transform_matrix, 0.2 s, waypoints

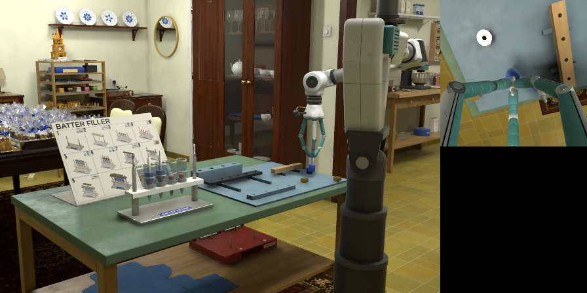R 300 -585 102, 0 0 -100, 35 -94 0, 5, tips 0 -10 199, 7 4 199, -9 5 199. Base. Camera -200 1322 507, 42 -89 -19, -90 -43 0
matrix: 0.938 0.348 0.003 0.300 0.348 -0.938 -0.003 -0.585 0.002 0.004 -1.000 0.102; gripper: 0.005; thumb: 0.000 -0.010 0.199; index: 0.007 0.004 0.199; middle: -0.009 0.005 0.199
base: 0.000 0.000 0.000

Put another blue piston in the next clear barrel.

matrix: 0.938 0.348 0.003 0.302 0.348 -0.938 -0.003 -0.584 0.001 0.004 -1.000 0.104; gripper: 0.000; thumb: 0.000 -0.003 0.197; index: -0.004 -0.002 0.195; middle: 0.001 -0.001 0.195
